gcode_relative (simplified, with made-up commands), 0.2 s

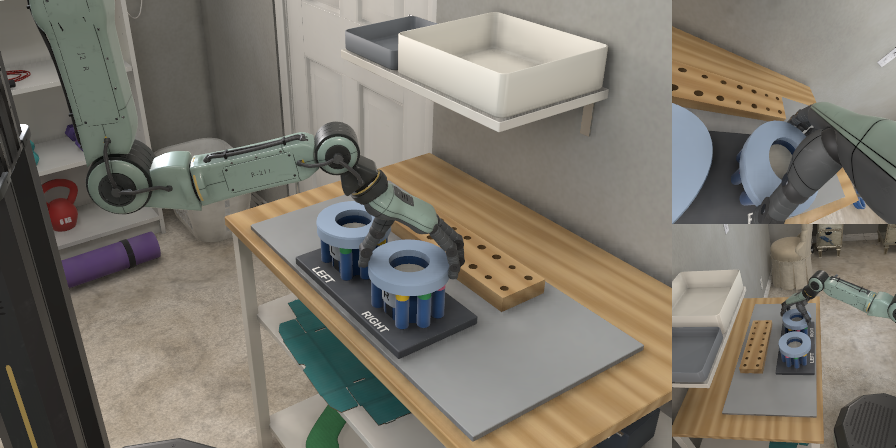R 551 -42 126, -2 0 -100, 98 -19 -2, 115, tips 23 -21 143, 29 138 143, 4 137 145, -17 130 144. Base. Camera 259 -1115 857, 13 85 -51, 98 -17 -4

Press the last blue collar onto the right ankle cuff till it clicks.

G91 G1 X-0.1 Y-0.4 Z-0.3
M100 (thumb) -0.9 -3.4 -2.4
M100 (index) 0.1 3.2 -3.3
M100 (middle) -0.1 2.9 -2.6
M100 (ring) -0.2 3.6 -2.1
